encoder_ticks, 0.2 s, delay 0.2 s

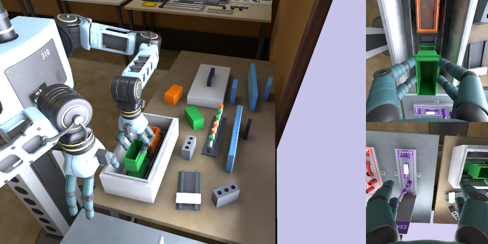R joints 90 67 -74 125 99 -103 -31, 381 -241 257, 0 0 -100, 0 100 0, 112, tips 19 -66 131, 19 66 131, -19 66 131, -19 -66 131. L joints 77 19 -84 107 -101 95 85, 376 -3 139, 0 0 -100, 100 -3 0, 36, tips 19 26 130, 19 -27 131, -19 -26 131, -19 26 131. Torso joints 709. Base. Camera 641 -516 735, -16 73 -66, 98 21 0
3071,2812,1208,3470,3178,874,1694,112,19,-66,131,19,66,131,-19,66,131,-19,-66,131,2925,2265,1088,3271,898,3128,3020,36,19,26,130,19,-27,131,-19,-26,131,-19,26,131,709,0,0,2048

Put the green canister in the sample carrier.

3071,2812,1208,3470,3178,875,1694,112,19,-66,131,19,66,131,-19,66,131,-19,-66,131,2875,2269,1038,3250,832,3069,3006,21,19,13,126,19,-4,123,-19,-4,123,-19,5,123,709,0,0,2048
